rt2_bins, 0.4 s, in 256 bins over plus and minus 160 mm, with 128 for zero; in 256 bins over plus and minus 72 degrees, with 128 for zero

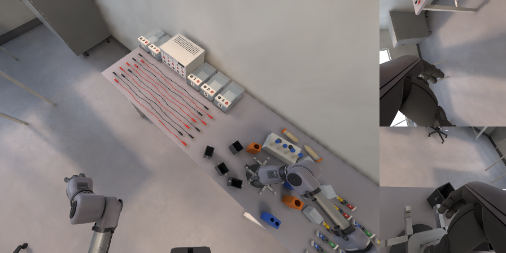R 225 -368 135, 1 -17 -98, -7 98 -17, 61, tips 18 6 125, 24 82 126, 5 83 125, -11 41 66, -27 38 59. L 188 447 261, -34 69 -63, -94 -21 27, 96, tips 15 12 123, 26 -105 124, 5 -106 125, -16 -106 122, -40 -102 103. Base. Camera 216 -2 916, 36 -1 -93, -3 -100 0

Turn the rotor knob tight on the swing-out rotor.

0 138 136 128 128 128 144 115 126 131 127 128 128 128 128 128 128 128 128 128 128 128 128 128 128 128 128 128 128 0 128 128 128 128 128 128 128 128 128 128 128 128 128 128 128 128 128 128
